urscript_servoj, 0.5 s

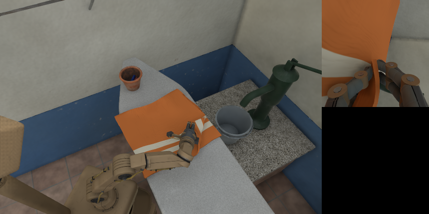R joints 60 30 75 45 72 -112, 434 -287 921, 88 8 -47, 47 4 88, 0, tips 0 -8 123, 10 5 124, -10 5 124. Torso joints 227. Camera -82 -350 1791, 54 21 -82, 33 -94 -3
servoj([1.0469, 0.5165, 1.3041, 0.7926, 1.2600, -1.9474])
rq_move(255)
set_thumb([0.000, -0.008, 0.123])
set_index([0.010, 0.005, 0.124])
set_middle([-0.010, 0.005, 0.124])
set_torso([0.227])

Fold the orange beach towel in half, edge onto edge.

servoj([1.0696, 0.5379, 1.2453, 0.7847, 1.3036, -1.6851])
set_thumb([0.000, 0.017, 0.108])
set_index([0.010, -0.015, 0.113])
set_middle([-0.010, -0.014, 0.113])
